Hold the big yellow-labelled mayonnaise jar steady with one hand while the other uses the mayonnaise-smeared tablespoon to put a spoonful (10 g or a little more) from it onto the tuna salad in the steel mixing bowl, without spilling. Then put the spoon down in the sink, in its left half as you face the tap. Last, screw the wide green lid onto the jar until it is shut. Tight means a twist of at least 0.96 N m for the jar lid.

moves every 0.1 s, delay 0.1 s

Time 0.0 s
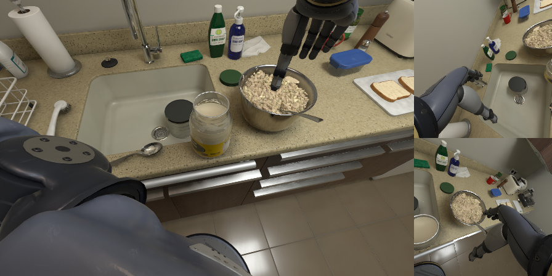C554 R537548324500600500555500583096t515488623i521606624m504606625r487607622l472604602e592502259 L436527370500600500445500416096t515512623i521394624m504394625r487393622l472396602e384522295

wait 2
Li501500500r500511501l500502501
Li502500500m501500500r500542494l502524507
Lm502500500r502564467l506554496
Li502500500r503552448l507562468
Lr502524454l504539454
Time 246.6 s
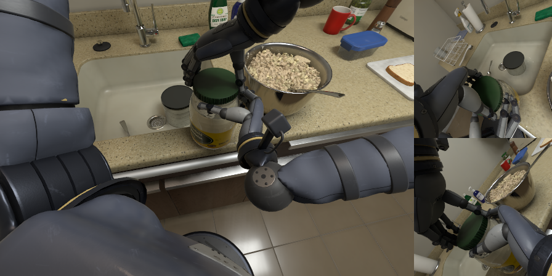C554 R509570329430512571571506570091t516494625i521595627m505603625r488609621l472602603e594532274 L506562331499600500592501460093t516508624i522401625m504399625r488404622l472407608e455492327

Lt498458502i498526501m501517500r501507501
Rt498542501r501494502l501498501
R502501500l501502499
R501501501 L503503497
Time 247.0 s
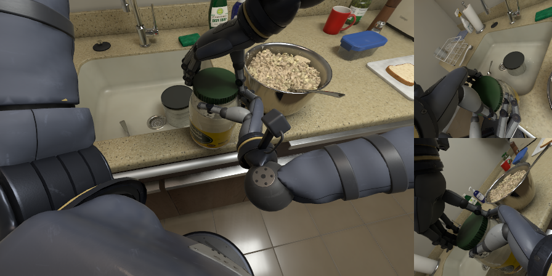C554 R509570329430512571571506570091t516493625i521595627m505602625r487608621l472601604e594532274 L506562331499600501592501460093t516508624i522401625m504399625r488403622l472407608e456492326

R500501501r501493502l500498501
R499501502 L504503497
R498502504 L505503496
R498502504t498543501l500502499
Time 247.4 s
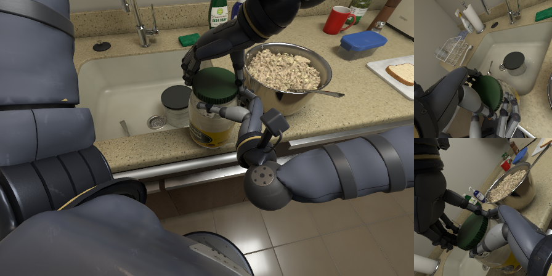C554 R508570329430512571572506570091t516493625i521595627m505602625r488608621l473602604e593532274 L506562331498600501592502460093t516507625i522400625m505398625r488402622l472407608e456492327

L505503496t500458501m499518500r499506501
hold
R499502503t497542501l500499501
hold
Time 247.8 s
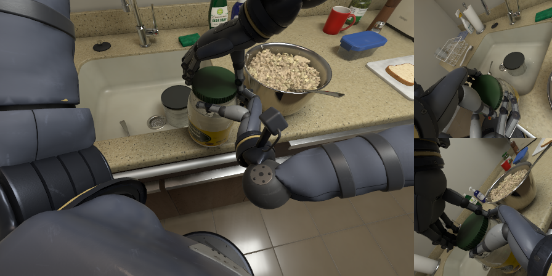C554 R508570329430511570571506570091t516493625i521595627m505602625r488608621l473603603e593532275 L506562331498600501592502460093t517505625i522398624m504396624r488400621l472407608e456492327

hold
Rr500494501l499501499
hold
L505505497498500497500
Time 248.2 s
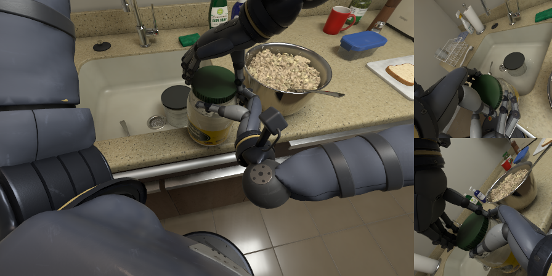C554 R508570330430511570571506570091t515493625i522595627m505602625r488608621l472602604e593532275 L506562331498600501592503460093t518504625i522397624m504395624r488400621l472407608e456492326

Rm498483501r500495501l500503498 L506505496498506497500
L507505495498511497500
L507505494498514497500
Rt501544501i499483502m500485500 L507505494498515498500t496461500i500531503r501507501
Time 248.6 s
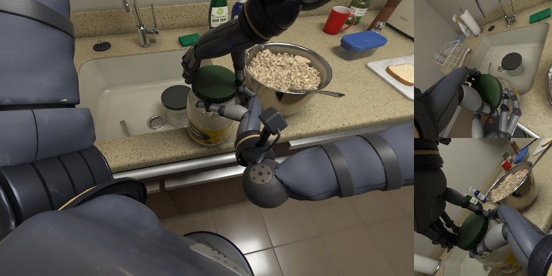C554 R508570330430511571572505570091t515493625i521595627m505603625r488608621l472605602e593532275 L506562331498600501588503453092t522503626i521396624m503395624r487400621l472407608e456492327

L507505494498516498500e495499499
L507505494498517497500
L506505494498518497500t488463500r501506501
L506505495498518497500
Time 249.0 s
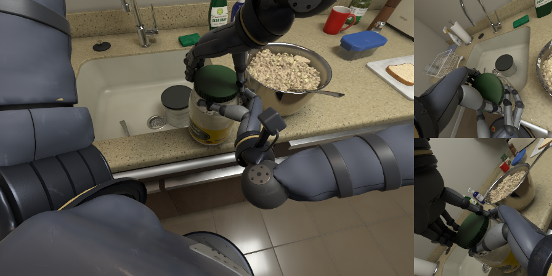C554 R508570330432512572573505568091t518495625i522597627m505604625r488609621l472605601e592532275 L507561330497600502577503437090t533500626i519394623m501395624r487402621l472407608e454491326

L505505495498515497500
L505505495498512498500t482465500i503533504r501506501
L506504496497511498500
L506504496497511498500
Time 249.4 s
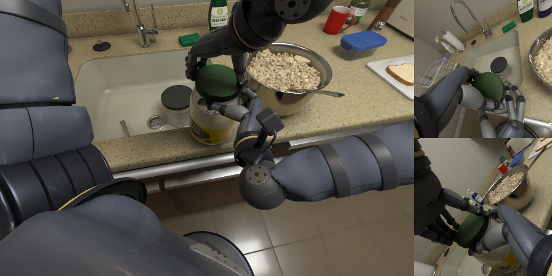C554 R509570330434512574575505566091t519496625i522598627m505605625r488609620l472605601e592532276 L507561330498600502568503426088t541497625i517393622m499396624r486404622l472407608e452492327

L505505496498511497500
L505504496498511497500
L506504496497511497500
L506504496497512498500
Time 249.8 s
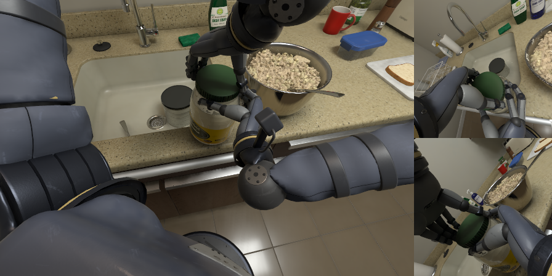C554 R509570330434512574575505566091t519496626i522598627m505605625r487609620l472605601e591532276 L507562329498600502563503422086t544496624i516392622m498396624r485405622l472407608e450493327

L506504496498513498500
L506504496498512497500
L506504496498512497500
L506504496497513497500
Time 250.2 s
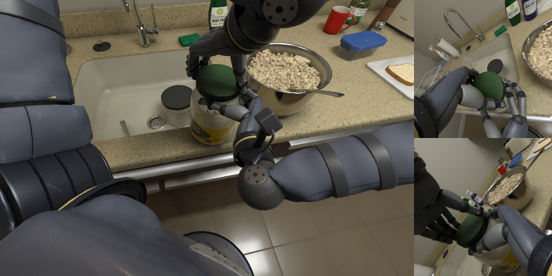C554 R509570330435512575576505565090t519497626i521599627m505605624r487609620l472605601e591532276 L507562329497600502558503418086t545495624i515392622m497396624r485405622l472407608e449493327

L506504496497513497500
L506505496498513498500
R501500501500500500500 L501500501500498500500
hold
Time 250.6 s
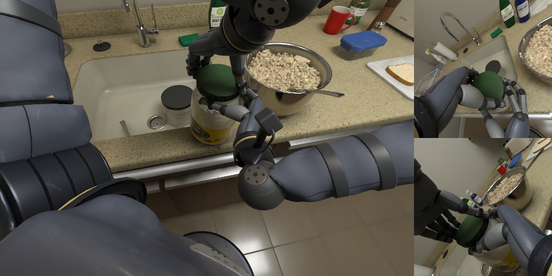C554 R509570330435512575576505565090t520497626i521599626m505605624r487610620l472605601e591532276 L507562329498600502552503415085t545495624i514392622m497397623r485405622l472407608e448494328

L502501500t479466501i504530504m505516501r502503500
Lt484462501i502528503m503514501r501502500
hold
Lt486462501
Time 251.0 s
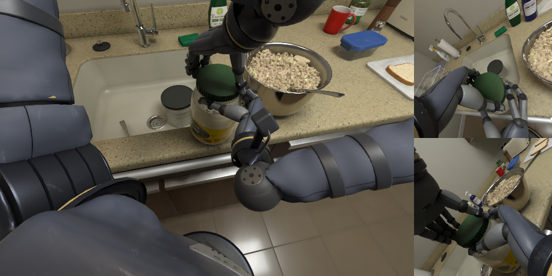C554 R509570330437512577578505563090t519496626i521598627m504604625r487609621l472605601e590532276 L507561330497600503558504419088t541500624i517395623m500398624r487406622l472407608e449493327

Rt498541500i499481502m500484501r501495502
R502501500t498530502i499491502m500490500r500499500l500503498
R503500498t500501500i500512495m500506495r500510494l499510492 L501501498t487463501i502529504r500503500e497496496
R505500496t500474487i500526485m500517489r500520486l498515488 L501501499e496493493
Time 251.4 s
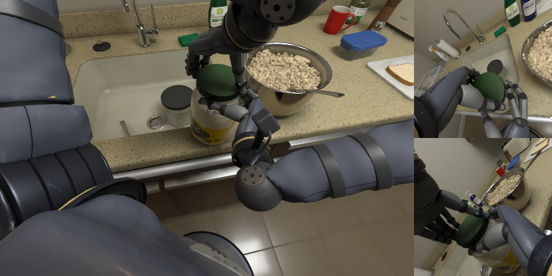C554 R509570330437512576577505563090t519497626i521598627m504605625r487609621l472606601e590532276 L507561330497600502557503418088t542499624i517395623m499398624r487406622l472407608e449493327

R508501494t496467481i500527484m500521487r501516489l497516485 L500501499t488462500i502528503e496494493
R509500492t496468479i500520486m500518490r501508493l498510490 L500501499t492461500i501527503e496497496
R509499490t496486489i500511491m500512493r500506495l499505494 L500501500
R509500490t498497496i500505495r500504496 Lt495460499m502514501
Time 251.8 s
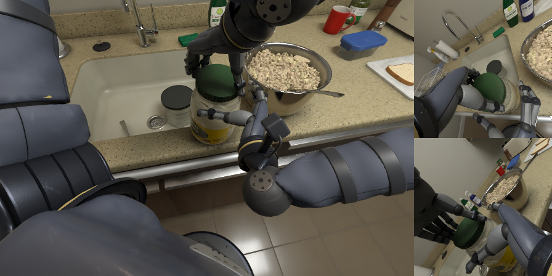C554 R512570327435512575576505564096t517467610i521625612m504625612r488627609l469623586e593532274 L506561330498600502556503417089t539501624i517396623m500398624r486406622l472407608e447491325

R509500491
R507500492 Lt496460499
R506500494
R504500496 Lt497461499i501526503
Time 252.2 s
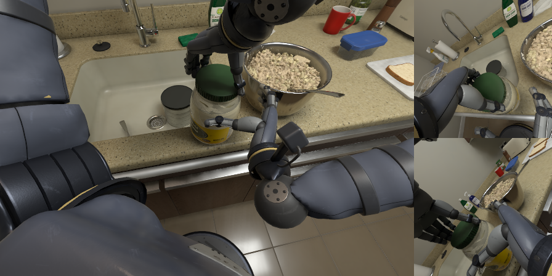C554 R515570324435512575576505565096t515464606i521630607m504631608r488630605l469625583e596531272 L506561330498600502555503417088t541501624i517396623m499399624r486406622l472407608e447491325

hold
hold
Lt496461499i500526503m502513501r500503500
hold
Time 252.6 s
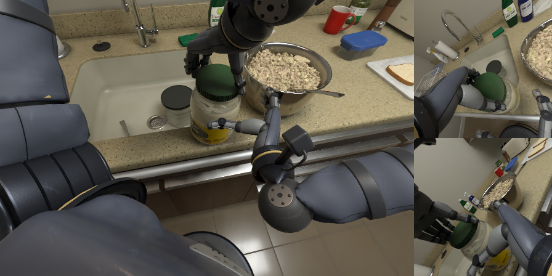C554 R516570323435512575576505565096t515464606i521630607m504631608r488630605l469625583e597531271 L506561330498600502555503416087t543500624i516396623m499399624r486407622l472407608e447491325

hold
hold
hold
hold
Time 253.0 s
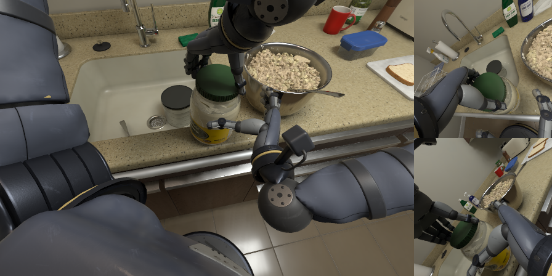C554 R516570323435512575576505565096t515464606i521630607m504631608r488630605l469625583e597531271 L506561330498600502555503416086t545499623i515396623m498400624r486408622l472407608e447491325

hold
hold
hold
hold
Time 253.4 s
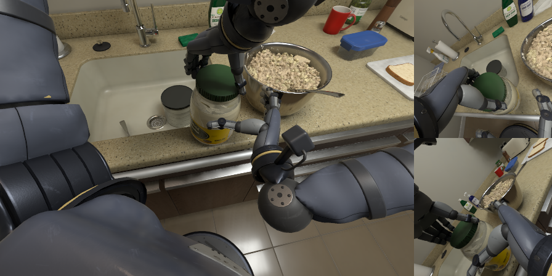C554 R516570323435512575576505565096t515464606i521630607m504631608r488630605l469625583e597531271 L506561330498600502555503417086t545499623i515396623m498400624r486408622l472407608e447491325

hold
hold
hold
hold
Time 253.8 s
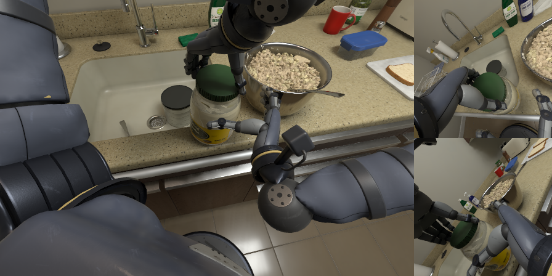C554 R516570323435512575576505565096t515464606i521630607m504631608r488630605l469625583e597531271 L506561330498600502555503417086t545499623i515396623m498400624r486408622l472407608e447491325

hold
hold
Lt493461500m502512501r501503500
hold
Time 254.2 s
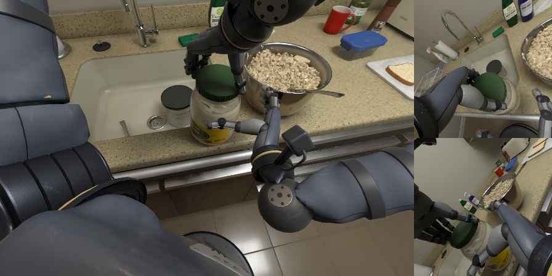C554 R516570323435512575576505565096t515464606i521630607m504631608r488630605l469625583e597531271 L506561330498600502555503417086t545499623i515396623m498400624r486408622l472407608e447491325

hold
hold
hold
hold
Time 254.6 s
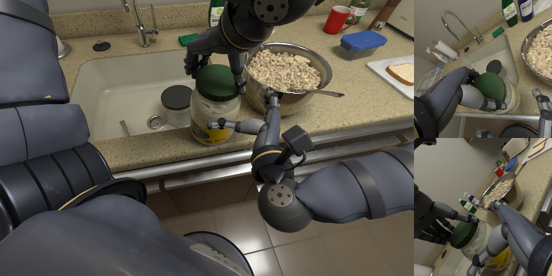C554 R516570323435512575576505565096t515464606i521630607m504631608r488630605l469625583e597531271 L506561330498600502555503416086t545499623i514396623m497400624r486408622l472407608e447491325

hold
hold
hold
hold
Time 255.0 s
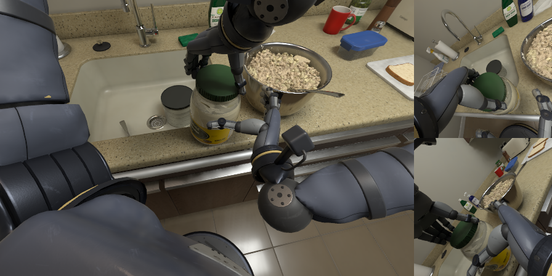C554 R516570323435512575576505565096t515464606i521630607m504631608r488630605l469625583e597531271 L506561330498600502555503416086t545499623i514396623m497400624r486408622l472407608e447491325

hold
hold
hold
hold
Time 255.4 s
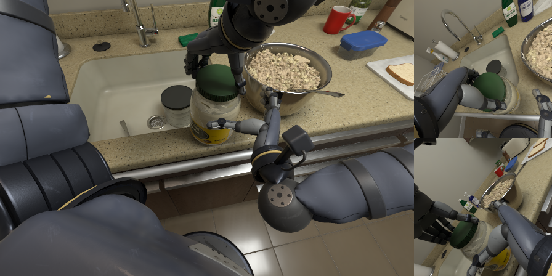C554 R516570323435512575576505565096t515464606i521630607m504631608r488630605l469625583e597531271 L506561330498600502555503416086t545499623i514396623m497400624r486408622l472407608e447491325

hold
Lt492461500i502525504
hold
hold
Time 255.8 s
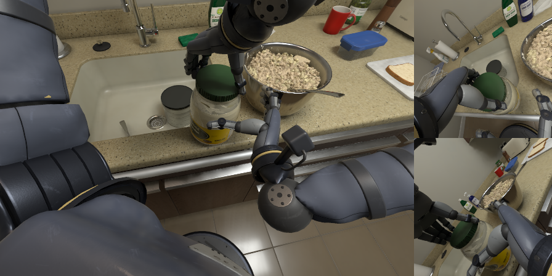C554 R516570323435512575576505565096t515464606i521630607m504631608r488630605l469625583e597531271 L506561330498600502555503416086t545499623i514396623m497400624r486408622l472407608e447491325

hold
hold
hold
hold
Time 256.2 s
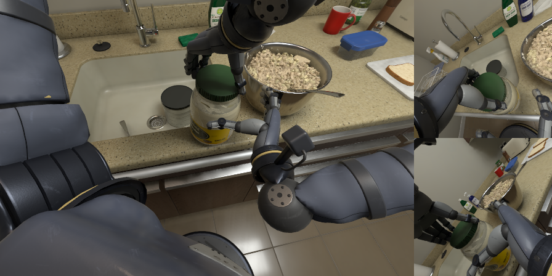C554 R516570323435512575576505565096t515464606i521630607m504631608r488630605l469625583e597531271 L506561330498600502555503417086t545499624i514396623m497400625r486408622l472407608e447491325

hold
hold
hold
hold
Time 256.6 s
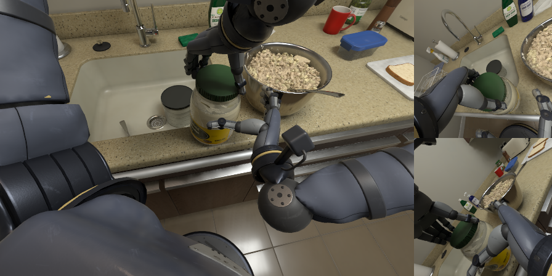C554 R516570323435512575576505565096t515464606i521630607m504631608r488630605l469625583e597531271 L506561330498600502555503417086t545499624i514396623m497400625r486408622l472407608e447491325

Lt491461500i502524503m503511500r500503500
hold
hold
hold
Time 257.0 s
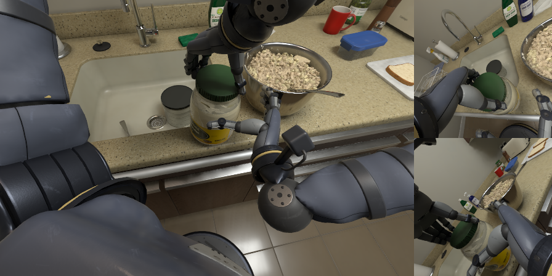C554 R516570323435512575576505565096t515464606i521630607m504631608r488630605l469625583e597531271 L506561330498600502555503417086t545499624i514396623m497400624r485408622l472407608e447491325

hold
hold
hold
hold
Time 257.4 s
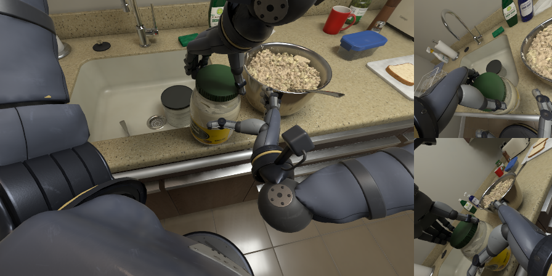C554 R516570323435512575576505565096t515464606i521630607m504631608r488630605l469625583e597531271 L506561330498600502555503417086t545499624i514396623m497400624r485408622l472407608e447491325

hold
hold
hold
hold
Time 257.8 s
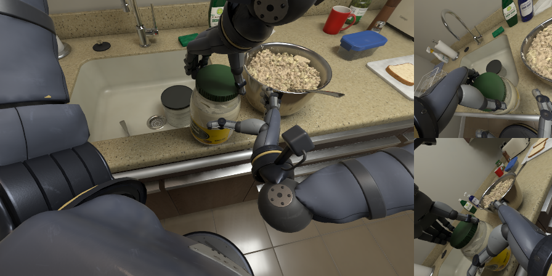C554 R516570323435512575576505565096t515464606i521630607m504631608r488630605l469625583e597531271 L506561330498600502555503417086t545499624i514396623m497400624r485408622l472407608e447491325

hold
hold
hold
Lt490461500r501504500
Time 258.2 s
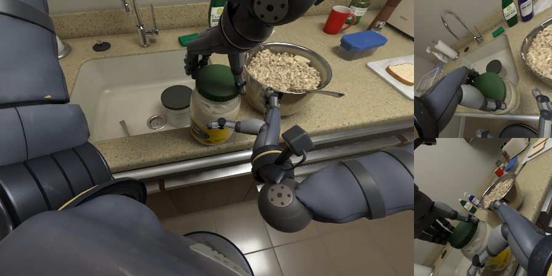C554 R516570323435512575576505565096t515464606i521630607m504631608r488630605l469625583e597531271 L506561330498600502555503417086t545499624i514396623m497400624r485408622l472407608e447491325

hold
hold
hold
hold
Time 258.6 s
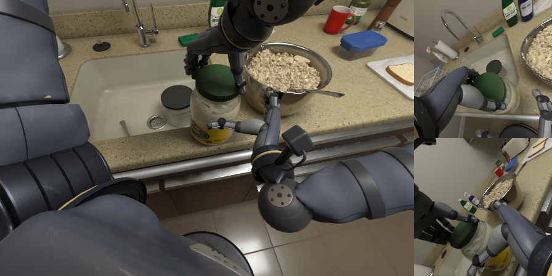C554 R516570323435512575576505565096t515464606i521630607m504631608r488630605l469625583e597531271 L506561330498600502555503417086t545499624i514396623m497400624r485409622l472407608e447491325

hold
hold
hold
L500501500500501500500
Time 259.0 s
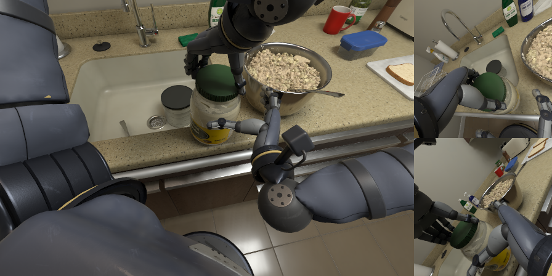C554 R516570323435512575576505565096t515464606i521630607m504631608r488630605l469625583e597531271 L506561330498600502555503417086t545499624i514396623m497400624r485409622l472407608e447491325

L499501501499501499500
L498501502
L498502503498500499500
L498502503498500498500
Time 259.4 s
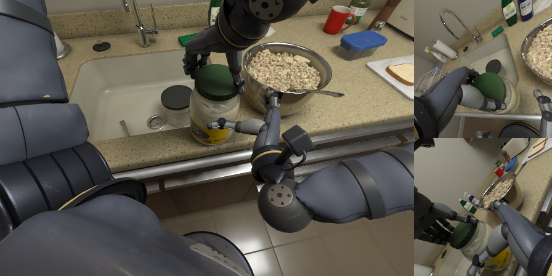C554 R516570323435512575576505565096t515464606i521630607m504631608r488630605l469625583e597531271 L505562331499600501555501416086t545499624i514396623m497400624r485409622l472407608e445492325

L498502503498500498500
L498502503
L499502503499501499500
L500502502499501499500
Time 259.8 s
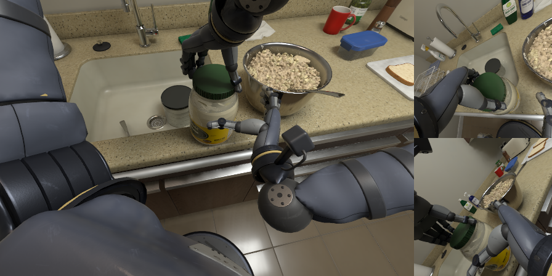C554 R516570323435512575576505565096t515464606i521630607m504631608r488630605l469625583e598531271 L504562332502600498555497417086t544499624i514396623m497400624r485408622l472407608e441494326

L500502501499500499500
hold
hold
Lt490461500i503523504m502512501
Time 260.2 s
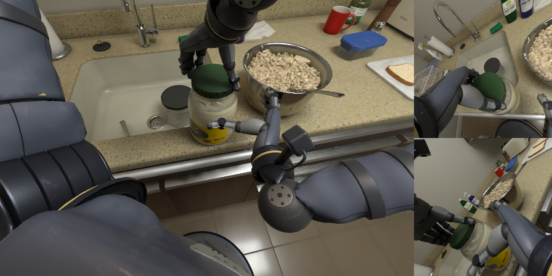C554 R516570323435512575576505565096t515464606i521630607m504631608r488630605l469625583e598531271 L504562333504600496555495416086t544499624i514396623m497400624r485408622l472407608e439495327

hold
hold
hold
L501500500500500500500
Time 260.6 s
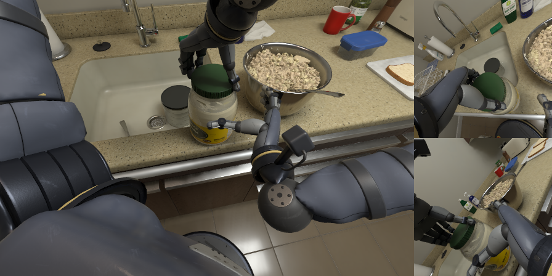C554 R516570323435512575576505565096t515464606i521630607m504631608r488630605l469625583e598531271 L504562333504600496555495416086t544499624i514395623m497400624r485408622l472407608e439495327

hold
hold
hold
L501500500500500500500
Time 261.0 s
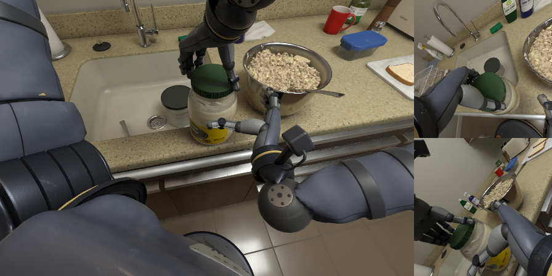C554 R516570323435512575576505565096t515464606i521630607m504631608r488630605l469625583e597531271 L503562333504600496555494417086t544499624i514395623m497400624r485408622l472407608e439495327

hold
hold
hold
Lt496469501i502518504m502509501
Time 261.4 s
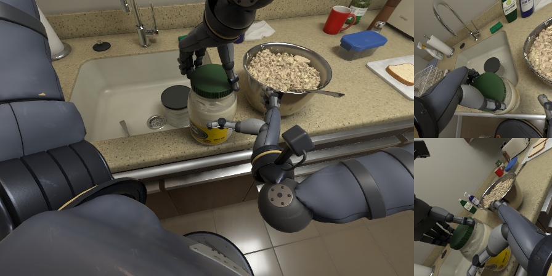C554 R516570323435512575576505565096t515464606i521630607m504631608r488630605l469625583e598531271 L503562333504600495555494417086t543499624i514395623m497399624r485408622l472407608e438496327

Lt497488502i501507502m501504500r500501500
Lt500501500i500499500m500499500r500499500l500499500
Lt500502500i500498499m500498500r500498500l500498499
Lt499503499i500497498m500497500r500497500l500497499
